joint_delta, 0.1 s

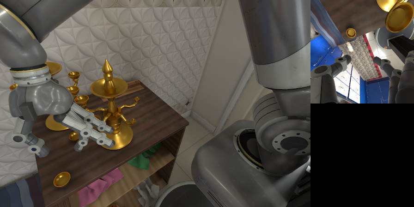R joints -32 28 22 96 -19 74 144, 368 434 221, -22 5 -97, -40 -91 4, 60, tips 0 -42 175, 30 121 160, 0 41 178, -30 125 157. Torso joints 735. Base. Camera 57 399 571, 59 -50 -63, -59 -80 8

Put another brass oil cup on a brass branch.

R485565501475490443539501t500499500i500504496m500500500r500500500 T501 B500500500
